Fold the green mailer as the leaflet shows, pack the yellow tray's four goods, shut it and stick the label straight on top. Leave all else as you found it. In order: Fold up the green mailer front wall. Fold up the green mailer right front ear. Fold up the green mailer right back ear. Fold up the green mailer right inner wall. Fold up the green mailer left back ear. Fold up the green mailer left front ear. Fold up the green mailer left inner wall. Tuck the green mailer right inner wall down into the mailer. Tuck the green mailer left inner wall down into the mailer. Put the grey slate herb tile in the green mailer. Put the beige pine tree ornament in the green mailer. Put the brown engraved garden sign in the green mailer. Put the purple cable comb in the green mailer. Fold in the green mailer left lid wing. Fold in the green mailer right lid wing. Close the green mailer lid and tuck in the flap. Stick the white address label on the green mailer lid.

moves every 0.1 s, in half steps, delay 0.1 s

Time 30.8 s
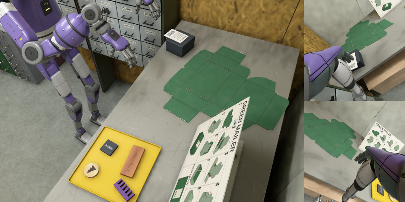C551 R460681458500600500585500448096t515488623i521606624m504606625r487607622e373666454 L484683544500600500414500552096t515512623i521394624m504394625r487393622e435644626

hold
Le505486504
Le510466507
Le513452510
Le512454508
Le511458505
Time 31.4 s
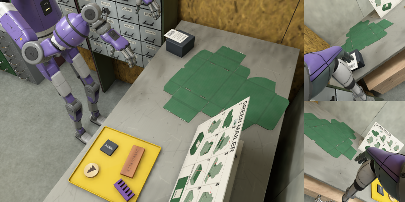C551 R460680458500600500585500448096t515488623i521606624m504606625r487607622e373666454 L484683544500600500414500552096t515512623i521394624m504394625r487393622e437638627

Le509462504
Le507466503
Le508468502
Le506472501
Le507472499
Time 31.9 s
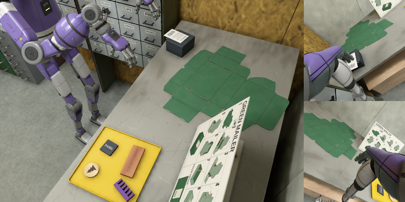C551 R460681458500600500586500448096t515488623i521606624m504606625r487607622e373666454 L484683544500600500414500552096t515512623i521394624m504394625r487393622e439628628

Le507472499
Le505474498
Le505476498
Le505474498
Le506478496
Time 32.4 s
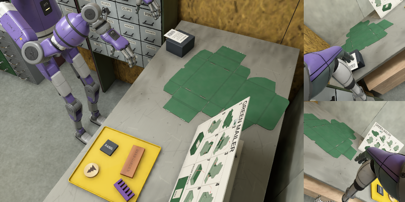C551 R460680458500600500585500448096t515488623i521606624m504606625r487607622e373665454 L484683544500600500414500552096t515512623i521394624m504394625r487393622e441621628

Le504476495
Le505474494
hold
Le503488497
hold
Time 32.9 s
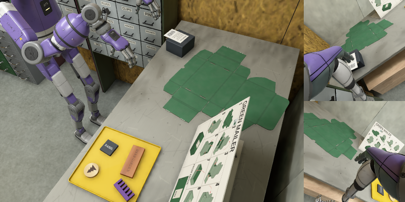C551 R460681458500600500585500448096t515488623i521606624m504606625r487607622e373666454 L484683544500600500414500552096t515512623i521394624m504394625r487393622e442615627

hold
hold
hold
B504500500
B515500501
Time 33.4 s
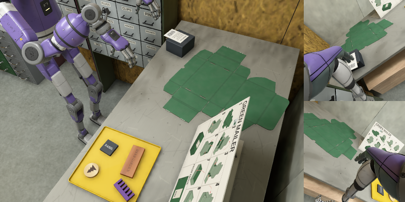C551 R460681458500600500585500448096t515488623i521606624m504606625r487607622e374666454 L484683544500600500414500552096t515512623i521394624m504394625r487393622e442614627

B530500501
B544500502
B554500502
B559499502
B559499502
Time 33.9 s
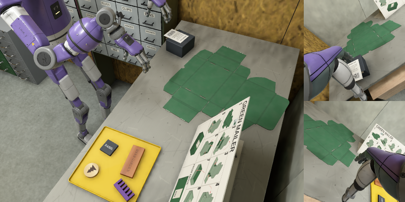C551 R478681448500600500586500449096t515488623i521606624m504606625r487607622e388666445 L502683534500600500414500551096t515512623i521394624m504394625r487393622e456614618

B552500502
B542500502
B528500501
B513500500
hold
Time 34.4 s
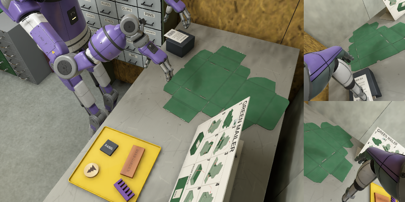C551 R499681436500600500586501449096t515488623i521606624m504606625r487607622e411666432 L522683522500600500414500551096t515512623i521394624m504394625r487393622e477614606

B499500500
B501500501
B503500500
B505500500
B506500500
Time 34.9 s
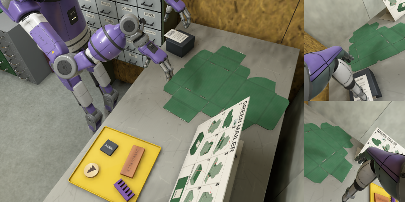C551 R498681436500600500586500449096t515488623i521606624m504606625r487607622e411666432 L522683522500600500414500551096t515512623i521394624m504394625r487393622e478614605

B506500501
B507500500
B508500500
B509500500
B509500501
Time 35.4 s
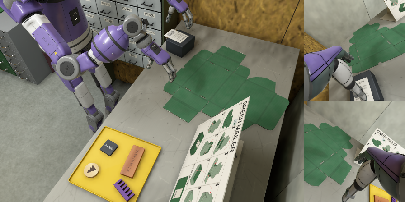C551 R502681435500600500586500449096t515488623i521606624m504606625r487607622e414666430 L525683521500600500414500551096t515512623i521394624m504394625r487393622e481614603

B509500501
B509500500
B510499500
B511499500
B511500501
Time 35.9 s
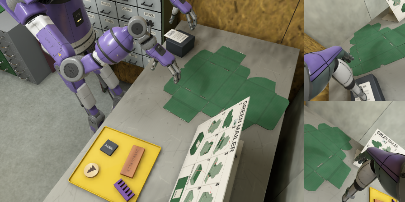C551 R506681432500600500586500449096t515488623i521606624m504606625r487607622e419666427 L529683518500600500414500551096t515512623i521394624m504394625r487393622e485614601

B511500500
B511500500
B511500500
B511500501
B511500501
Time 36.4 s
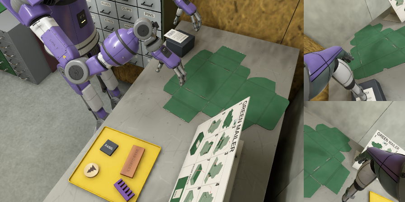C551 R511681429500600500586500449096t515488623i521606624m504606625r487607622e424666424 L534683515500600500414500551096t515512623i521394624m504394625r487393622e490614598

B510500501
B510500500
B510500500
B510500500
B509500500
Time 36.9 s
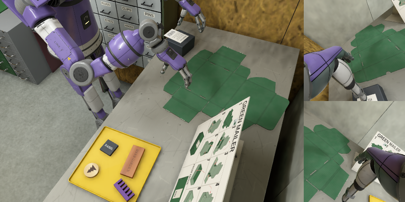C551 R516681427500600500586500450096t515488623i521606624m504606625r487607622e429666422 L539683513500600500414500550096t515512623i521394624m504394625r487393622e495614595

B508500500
B507500501
B506500501
B506500500
B505500500
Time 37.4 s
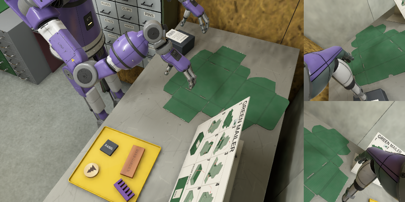C551 R519681425500600500586500450096t515488623i521606624m504606625r487607622e433666420 L542683511500600500414500550096t515512623i521394624m504394625r487393622e498614593

B504500500
B503500500
B502500500
hold
hold
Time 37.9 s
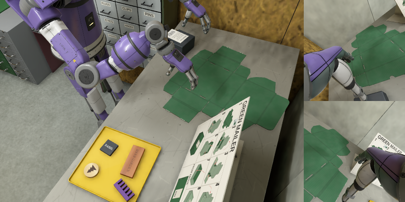C551 R521681424500600500586500450096t515488623i521606624m504606625r487607622e434666419 L544683510500600500414500550096t515512623i521394624m504394625r487393622e500614592

hold
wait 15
R500508500e502510505 L500506500e500512500
R499528502501500503500e505536518 L498526499501500503500e503546503
R499550502503500503500e510566526 L497548501502500505500e504578506
R499550502e515580529 L498550504e502588510
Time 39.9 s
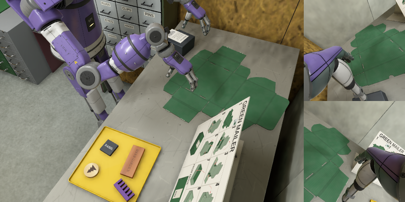C551 R521685424498600501586502450096t515488623i521606624m504606625r487607622e434669420 L543687510498600501414498550096t515512623i521394624m504394625r487393622e500618593

R500528500498500499500e521572527 L504528502499500497500e497572512
R501500498497500497500e521546527 L503504499498500495500e494550508
R502488496497500497500e513520524 L503492499498500495500e493528506
R503488499 L503490499
hold
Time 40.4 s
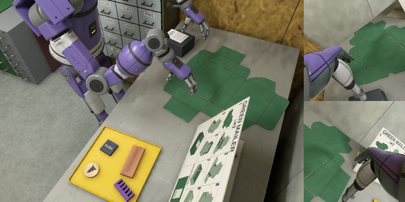C551 R521689424500600500586500450096t515488623i521606624m504606625r487607622e439684427 L543691511500600500414500550096t515512623i521394624m504394625r487393622e500634595

hold
hold
hold
Le503490499
Le505482498
Le505480498
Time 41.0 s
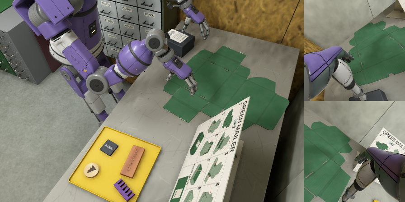C551 R521689424500600500586500450096t515488623i521606624m504606625r487607622e439684428 L543692510500600500414500550096t515512623i521394624m504394625r487393622e500634595

Le505482498
hold
Le503484497
Le503482497
Le506478496
